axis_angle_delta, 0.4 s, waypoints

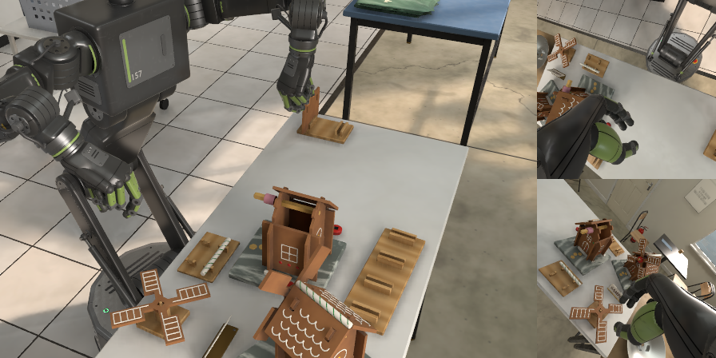R 462 -411 281, 0 -1 -100, 87 50 -1, 31, tips 14 24 125, 24 69 126, 6 70 126, -10 40 66, -21 39 60. L 482 141 271, 12 54 -83, 21 80 56, 24, tips 15 -27 125, 24 -66 126, 6 -67 125, -10 -40 66, -21 -39 60. Base. Camera 1188 -875 954, -50 62 -60, 78 63 0

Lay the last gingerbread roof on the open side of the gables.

right position: 0.0 0.0 0.1; gripper: 3.1; thumb: 0.0 0.0 0.0; index: 0.0 0.0 0.0; middle: 0.0 0.1 0.0; ring: 0.0 0.0 0.0; little: 0.0 0.0 0.0
left position: -7.2 11.3 -2.6; rotation: -0.38 0.36 -0.85 26.3; gripper: 2.4; thumb: 0.0 0.0 0.0; index: 0.0 0.0 0.0; middle: 0.0 0.0 0.0; ring: 0.0 0.0 0.0; little: 0.1 0.0 0.0
base: 0.0 0.0 0.0
